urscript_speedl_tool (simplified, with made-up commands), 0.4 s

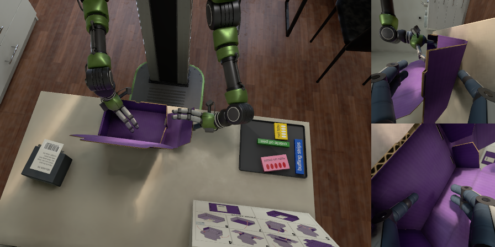R -199 992 415, 45 74 -49, 51 -67 -55, 63, tips 0 -38 144, 12 43 146, -12 42 147. L -5 948 412, -98 17 8, 17 99 -1, 99, tips 0 59 146, 12 -57 147, -12 -58 147. Base. Camera 1034, 2 92 39, 100 -2 0

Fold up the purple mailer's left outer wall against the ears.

right: speedl(in_tool([0.000, 0.000, 0.000, 0.00, 0.00, 0.00]), a=5)
right: rq_move(106)
right: set_thumb([0.000, -0.012, 0.002])
right: set_index([0.000, 0.000, 0.000])
right: set_middle([0.000, 0.000, 0.000])
left: speedl(in_tool([0.001, -0.001, 0.000, 0.00, 0.00, 0.00]), a=5)
left: rq_move(53)
left: set_thumb([0.000, 0.000, 0.000])
left: set_index([0.000, 0.000, 0.000])
left: set_middle([0.000, 0.000, 0.000])
set_base([0.000, 0.000, 0.000])
